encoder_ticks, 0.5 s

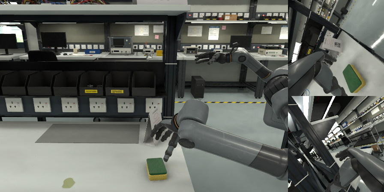R joints 28 58 -1 122 -120 47 -91, 559 -90 343, 36 89 -29, 93 -34 14, 96, tips 17 -13 122, 29 106 124, 6 107 125, -18 107 121. L joints -48 48 57 108 -78 68 102, 321 546 119, 32 26 -91, -77 63 -9, 96, tips 17 13 122, 29 -106 123, 6 -107 125, -18 -107 121. Torso joints 524. Camera -110 1066 526, 68 -67 -30, -70 -71 0
2361,2707,2032,3438,679,2582,1008,96,17,-13,122,29,106,124,6,107,125,-18,107,121,1503,2595,2696,3280,1158,2816,3203,96,17,13,122,29,-106,123,6,-107,125,-18,-107,121,524

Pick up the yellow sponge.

2362,2706,2031,3438,679,2582,1008,96,17,-13,122,29,106,124,6,107,125,-18,107,121,1518,2547,2602,3282,1103,2742,3169,96,17,13,122,29,-106,124,6,-107,125,-18,-107,121,524
